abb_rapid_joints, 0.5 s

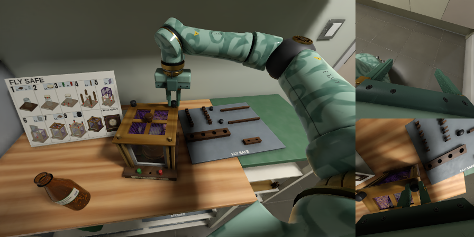R joints 106 40 -90 95 -122 116 46, 516 -204 1042, 0 0 -100, -50 -87 0, 20. L joints -5 26 -55 40 70 -64 17, -97 336 468, -71 -1 -71, 12 98 -13, 110. Torso joints 311. Base. Head -27 44. Camera 150 -37 1350, 64 -32 -70, -45 -89 0
T_ROB_R: MoveAbsJ [106.2,40.2,-90.5,94.6,-121.9,115.5,46.1], vmax, fine, tool0;
T_ROB_R: g_MoveTo 20.4;
T_ROB_L: MoveAbsJ [-5.0,25.6,-54.7,40.2,69.9,-63.7,17.2], vmax, fine, tool0;
T_ROB_L: g_MoveTo 110.0;
Set_torso [311.1];
Set_base [0.0,0.0,0.0];
Set_head [-26.6,44.3];

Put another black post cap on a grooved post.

T_ROB_R: MoveAbsJ [105.5,40.2,-90.5,94.7,-122.1,114.9,46.4], vmax, fine, tool0;
T_ROB_R: g_MoveTo 35.4;
Set_base [0.1,0.0,0.0];
